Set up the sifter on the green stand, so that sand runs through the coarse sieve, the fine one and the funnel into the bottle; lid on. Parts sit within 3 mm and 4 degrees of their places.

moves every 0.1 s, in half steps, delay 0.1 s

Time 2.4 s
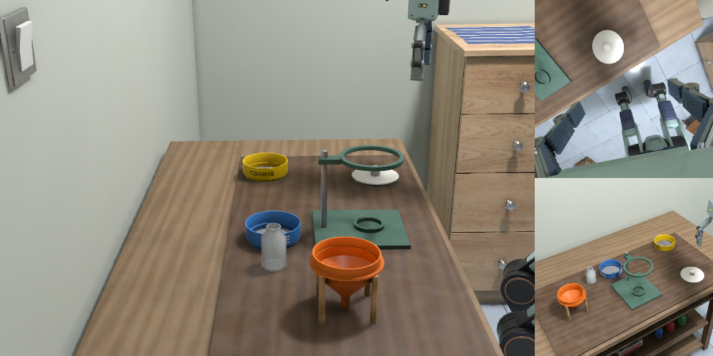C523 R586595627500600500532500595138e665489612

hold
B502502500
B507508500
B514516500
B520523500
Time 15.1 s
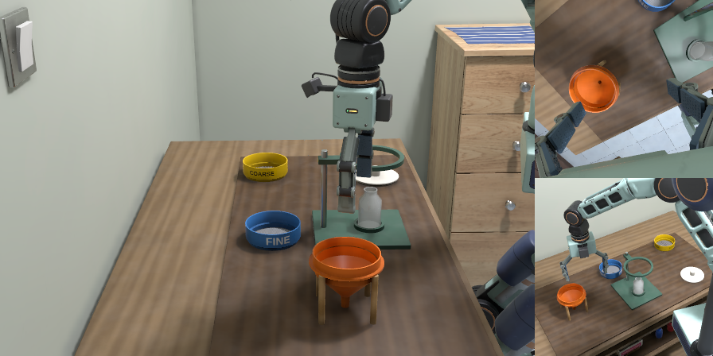C523 R535616504501600501531499595138e599506553

R481554431
R485544444497500501500
R489534458
R493518478
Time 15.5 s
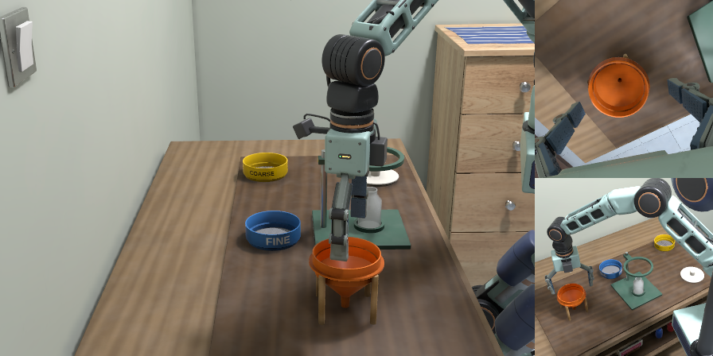C523 R531628490501600501531499595138e591517542

R497506494
hold
hold
R500510504
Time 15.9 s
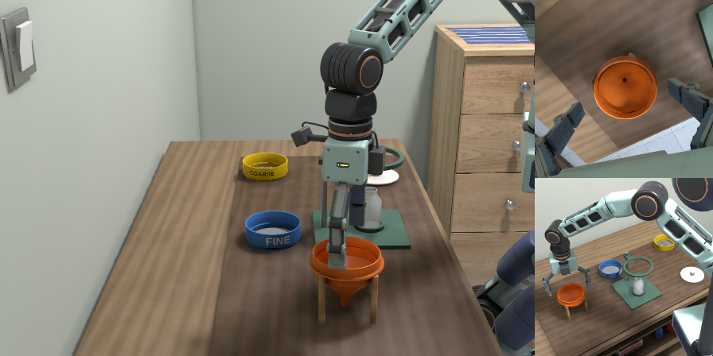C523 R531629488500600500531500595138e590520540

R501520507500500500463
R499520506
R499514502
hold
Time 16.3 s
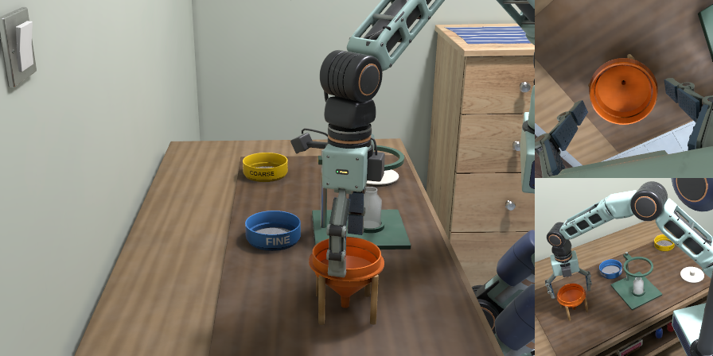C523 R531632489500600500531500595126e590520540

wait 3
R500500500500500500493
R500500500500500500504
hold
hold
R500474500
R501446503
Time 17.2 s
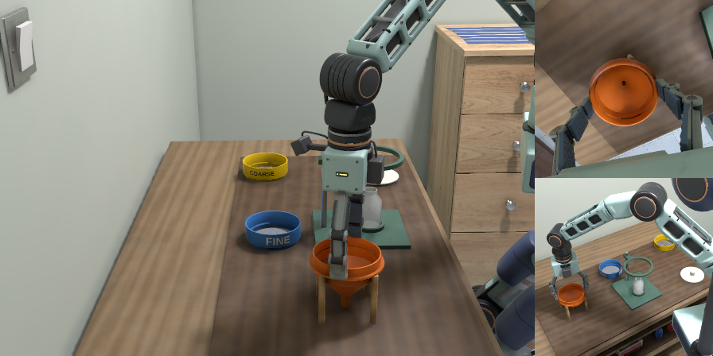C523 R531633489500600500531500595107e589521540

R506422514
R508414527
R512410541
R514410551
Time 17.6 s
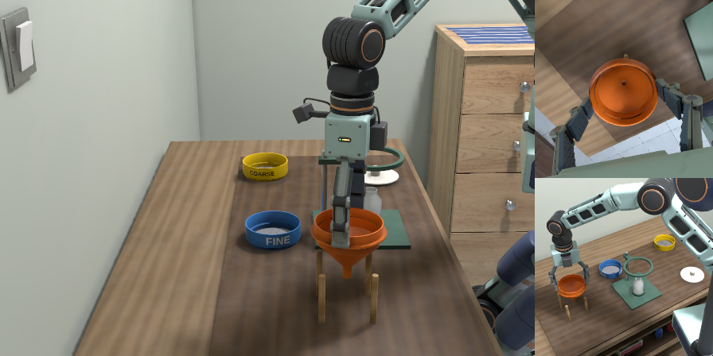C523 R531621491500600500531500595107e594514545

R515414556
R516420559
R519428567
R522436578
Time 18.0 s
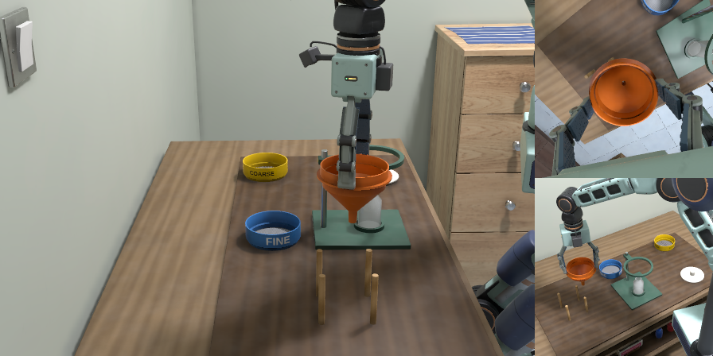C523 R535599503500600499531501595107e603503554

R524452586
R526466591
R526480596503500499500
R527490598
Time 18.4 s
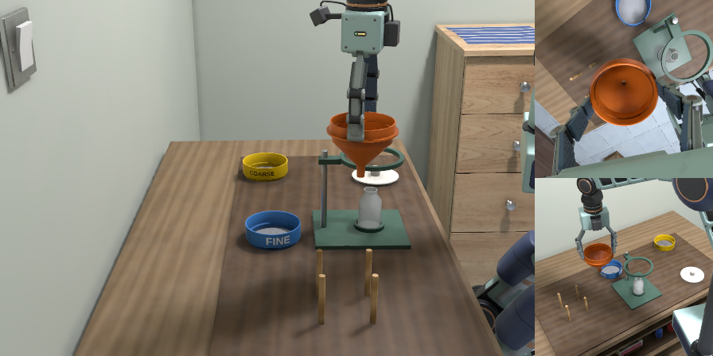C523 R540588522500600499531501595107e615494565

R527500598
R528512597
R525530593
R522546582
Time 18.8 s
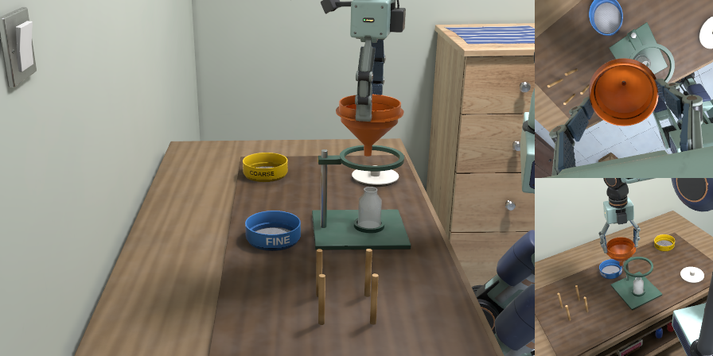C523 R546588543500600499531501595107e625490572

R517558561
R512566541
R505562521
R502548508
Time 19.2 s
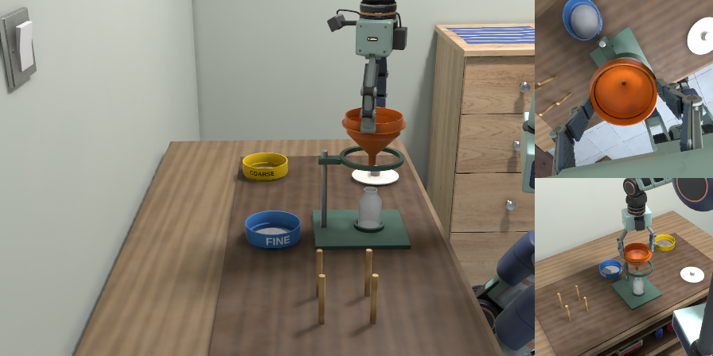C523 R550598557500600500531500595107e627489575

R501526503
hold
hold
hold
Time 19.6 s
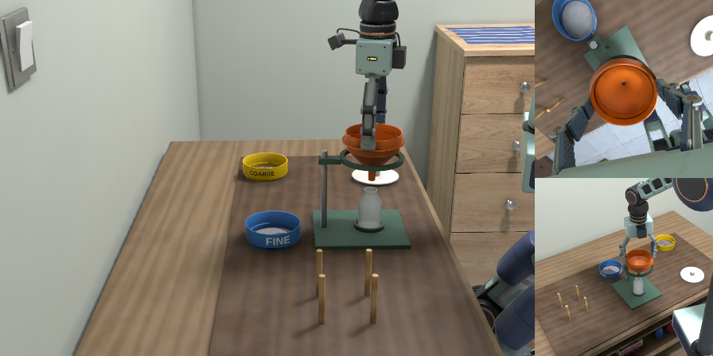C523 R550606559500600500531500595107e624490575

hold
R498514499
R498528499
R498530499
R500526500
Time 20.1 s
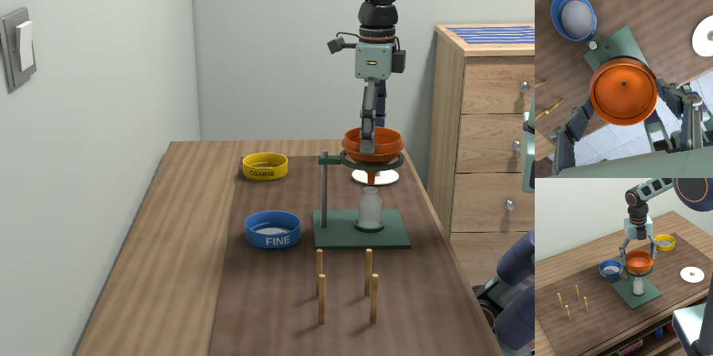C523 R550609558500600500531500595107e622491574

R500520500
R500516500499500502520
hold
hold
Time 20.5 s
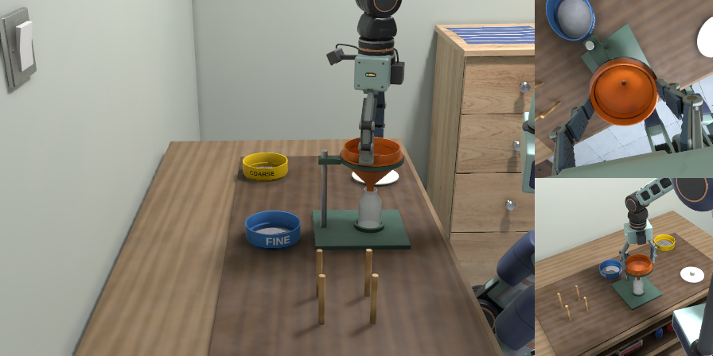C523 R550614558500600500531500595110e620491574

hold
hold
hold
R492478498
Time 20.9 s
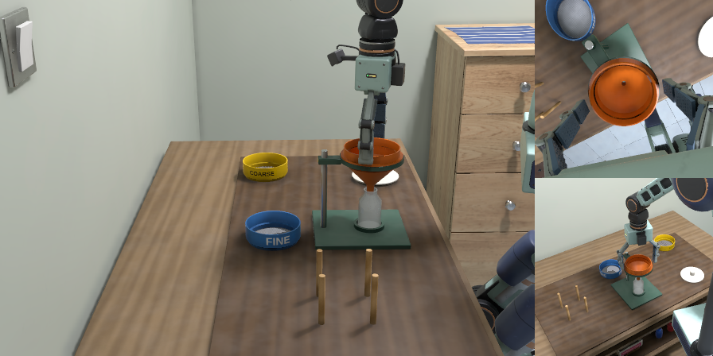C523 R550614558500600500531500595127e620491574

R480458496500500500512
R455452494
R432464491
R421502487
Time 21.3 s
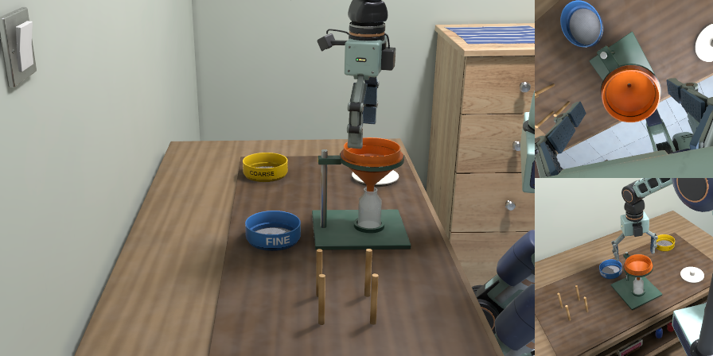C523 R543606557499600500531500595138e619491574

R419540486
R424564489
R429572489
R435574490
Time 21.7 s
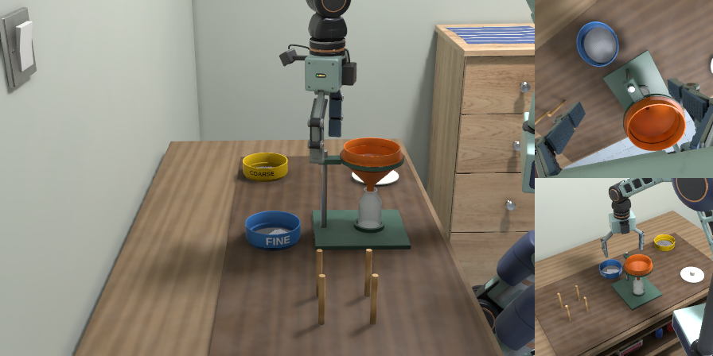C523 R526615555501600500531499595138e603499571

R435578490499500502500
R437580491
R441578491
R446572491
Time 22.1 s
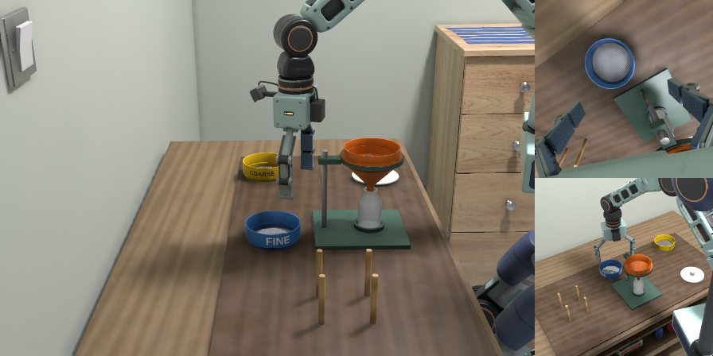C523 R512631553501600500531499595138e587512569

R454564493
R463550496
R472538497
R485520499499502502500
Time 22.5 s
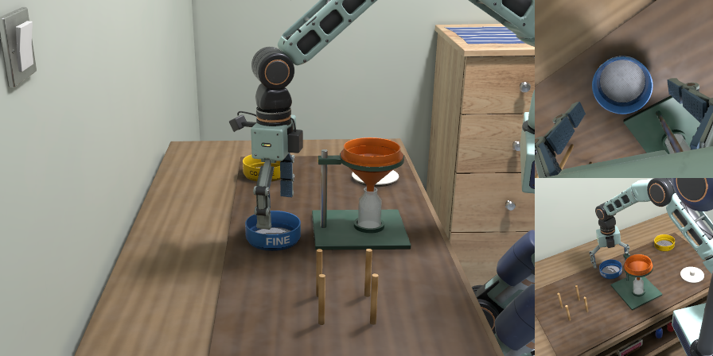C523 R503644552501600501531499595138e576524567

hold
R500500500
hold
R500504500
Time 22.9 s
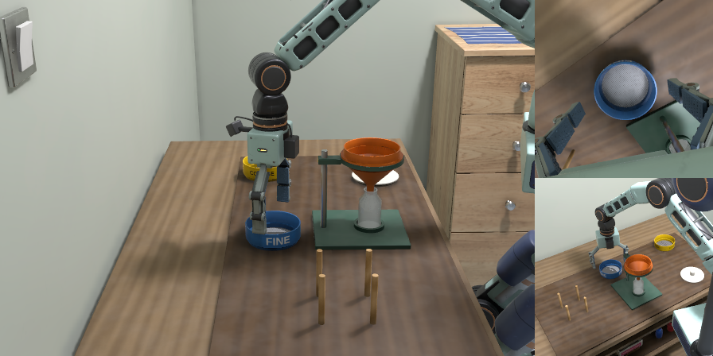C523 R502646551500600500532500595138e574527567

R504518502
R504534505500498500463
R504532505
R501518503
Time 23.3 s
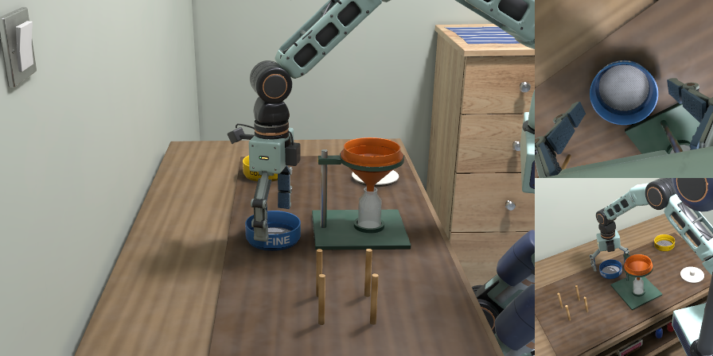C523 R503651552500600500531500595135e573528567

R500506500
hold
hold
hold
R500500500500500500493
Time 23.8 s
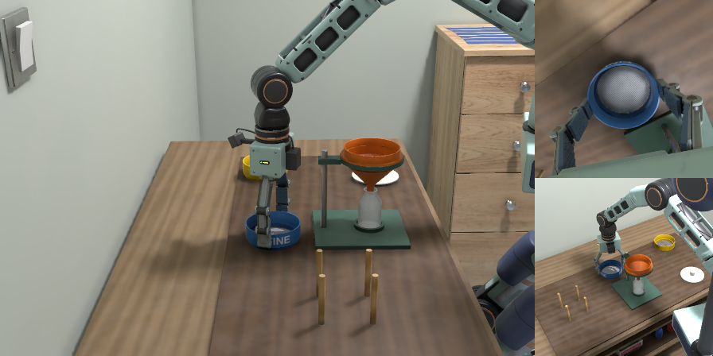C523 R503652552500600500531500595107e573529567

R500500500500500500504
hold
hold
R500474500
R500444500
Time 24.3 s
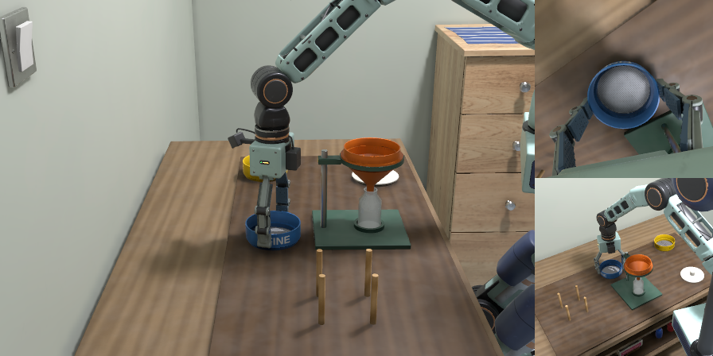C523 R503652552500600500531500595107e573529567

R500416500
R502404501
R500394500
R502394501
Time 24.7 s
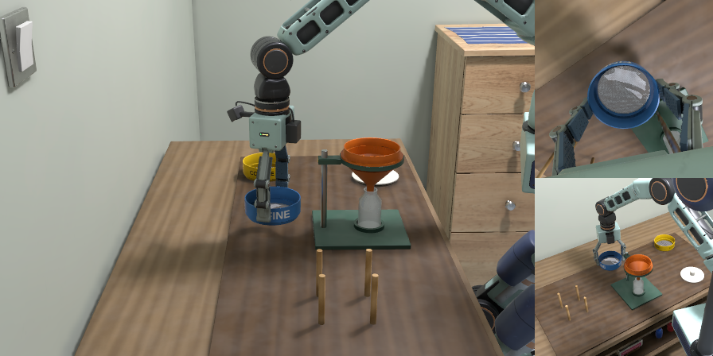C523 R503636552499600500531500595107e578521568

R510396503
R525398504
R547410505
R569426507
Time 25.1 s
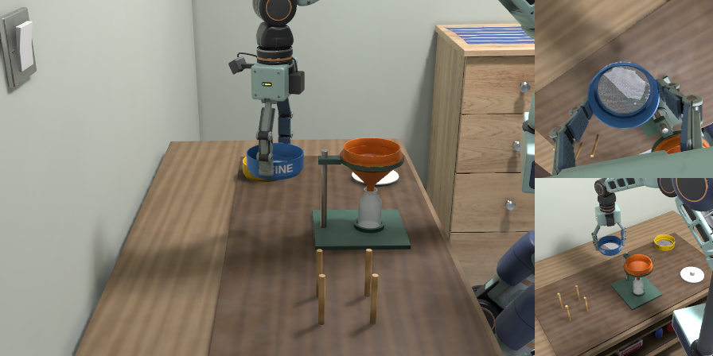C523 R505613553499600500531500595107e587512569

R586452512
R597472514501500498500
R605488516
R604498513
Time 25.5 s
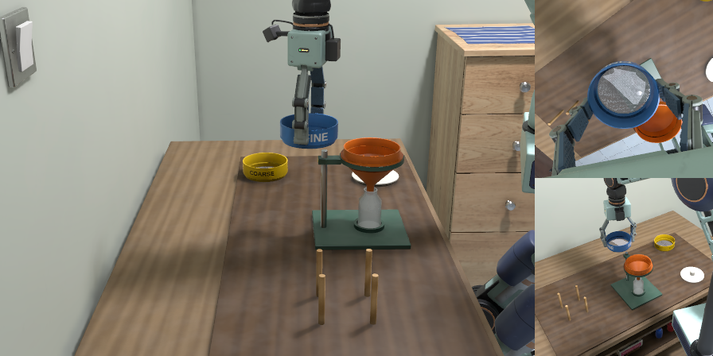C523 R520602554499600500531501595107e604498572

R595504513
R585506511
R568510509
R548514508
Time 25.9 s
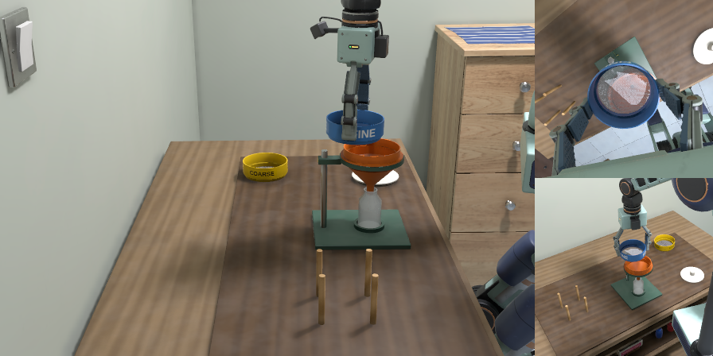C523 R544601558499600500531501595107e621491575

R525510504
hold
R500500500
hold
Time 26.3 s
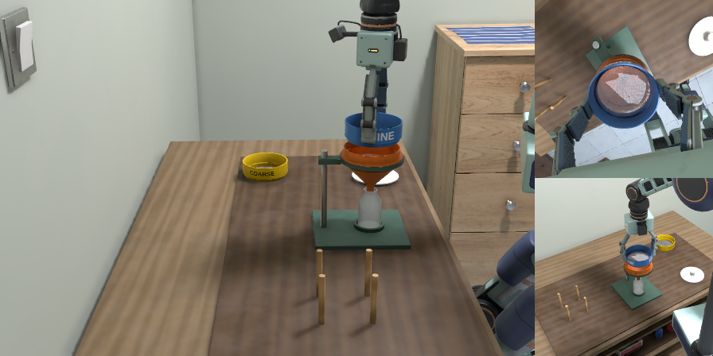C523 R550603558500600500531500595107e626489575

R500502500
R498516499
R498530499
R500530500
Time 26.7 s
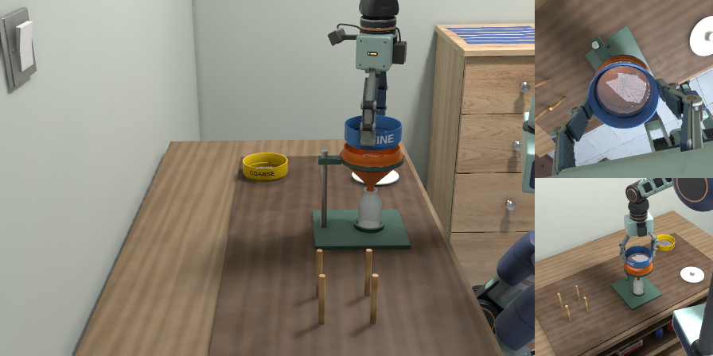C523 R550604558500600500531500595107e625490575

R500520500500500500520
R501510498
hold
hold
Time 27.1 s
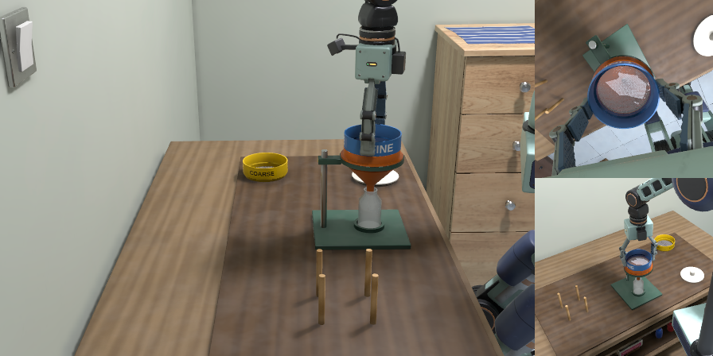C523 R550609558500600500531500595107e622490575

hold
R500502500
hold
hold
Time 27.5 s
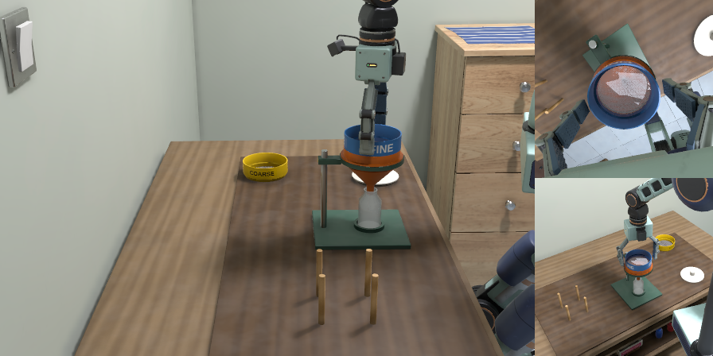C523 R550609558500600500531500595127e622491575

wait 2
R500472500
R497446505502500501512
R481440531
R462456559500500500500
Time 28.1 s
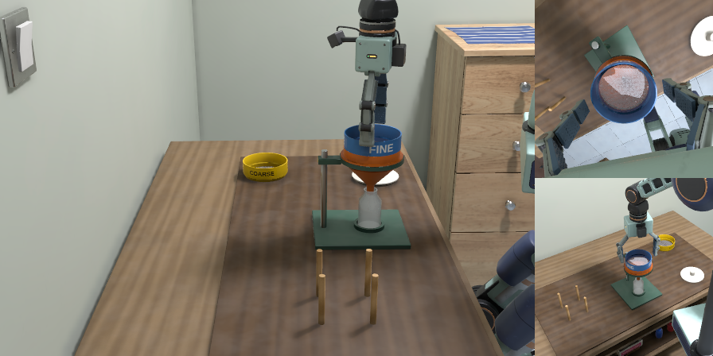C523 R550604559500600500531500595128e625490575

R444482579
R440508586
R443528585
R445540582
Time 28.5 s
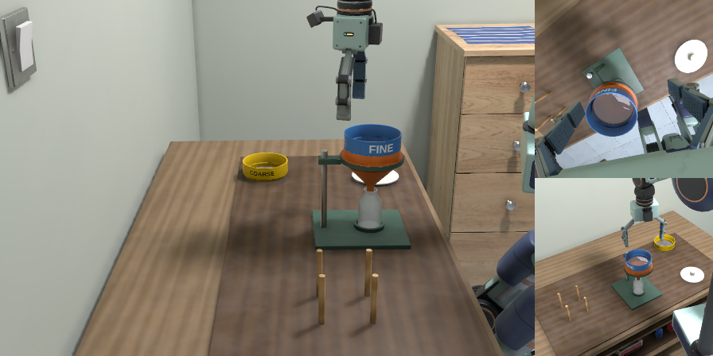C523 R539599574500600500531500595138e620491578

R446550580
R447554578
R448556576
R447558578499500502500
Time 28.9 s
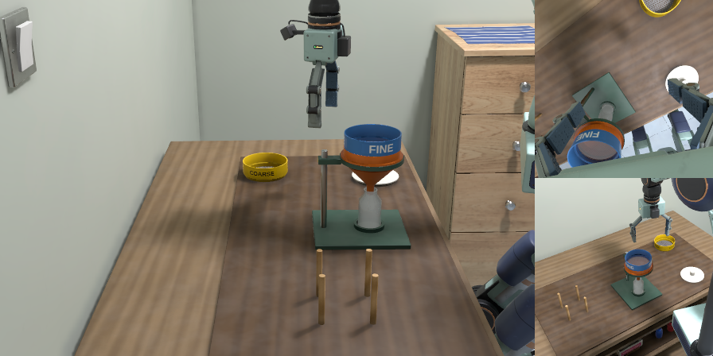C523 R528609592500600500531500595138e606497583

R447560578
R449560575
R450562573
R449562575
